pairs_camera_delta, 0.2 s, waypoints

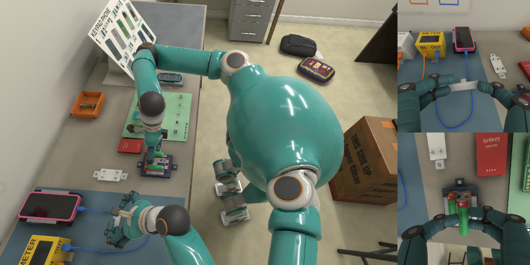R -161 77 730, -14 67 73, 7 -73 68, 12, tips 0 -15 129, 12 14 130, -12 14 130. L -231 236 569, -76 21 61, 21 -82 53, 39, tips 0 31 131, 12 -22 130, -12 -29 131. Base. Camera 725, 3 -55 -84

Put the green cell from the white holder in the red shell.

R: position x=+0 y=+1 z=+3 rotation rx=+0.0 ry=-0.1 rz=-0.2 grip=-12 thumb thumb_x=+0 thumb_y=+6 thumb_z=-4 index index_x=+0 index_y=-5 index_z=-2 middle middle_x=+0 middle_y=-6 middle_z=-2 | L: position x=+0 y=+0 z=+0 grip=-15 thumb thumb_x=+0 thumb_y=-4 thumb_z=-1 index index_x=+0 index_y=+0 index_z=+0 middle middle_x=+0 middle_y=+7 middle_z=-2 | base forward=+0 left=+0 turn_left=+0.0
